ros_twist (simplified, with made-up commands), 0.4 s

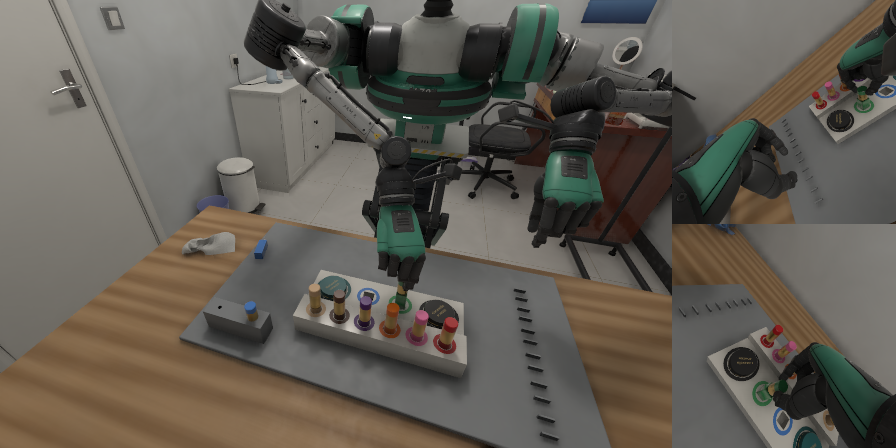R 516 42 884, 0 1 -100, 93 37 0, 5, tips 14 33 124, 16 62 125, 7 45 62, -10 43 56, -22 42 51. L 426 242 972, -1 -1 -100, -100 -1 1, 15, tips 15 -26 125, 16 -68 126, 6 -43 74, -10 -40 66, -21 -39 60. Base. Camera 928 51 1292, -77 -26 -59, -32 95 0

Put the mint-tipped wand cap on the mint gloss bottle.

right_twist: {linear: {x: 0.001, y: 0.003, z: 0.001}, angular: {x: 0.01, y: -0.01, z: -1.72}}
right_gripper: {position: 0.000}
right_thumb: {thumb_x: 0.000, thumb_y: 0.000, thumb_z: 0.000}
right_index: {index_x: 0.000, index_y: 0.000, index_z: 0.000}
right_middle: {middle_x: 0.000, middle_y: 0.000, middle_z: 0.000}
right_ring: {ring_x: 0.000, ring_y: 0.000, ring_z: 0.000}
right_little: {little_x: 0.000, little_y: 0.000, little_z: 0.000}
left_twist: {linear: {x: 0.000, y: 0.000, z: 0.000}, angular: {x: 0.00, y: 0.00, z: 0.00}}
left_gripper: {position: 0.015}
left_thumb: {thumb_x: 0.000, thumb_y: 0.000, thumb_z: 0.000}
left_index: {index_x: 0.000, index_y: 0.000, index_z: 0.000}
left_middle: {middle_x: 0.000, middle_y: 0.000, middle_z: 0.000}
left_ring: {ring_x: 0.000, ring_y: 0.000, ring_z: 0.000}
left_little: {little_x: 0.000, little_y: 0.000, little_z: 0.000}
cmd_vel: {linear: {x: 0.000, y: 0.000}, angular: {z: 0.000}}
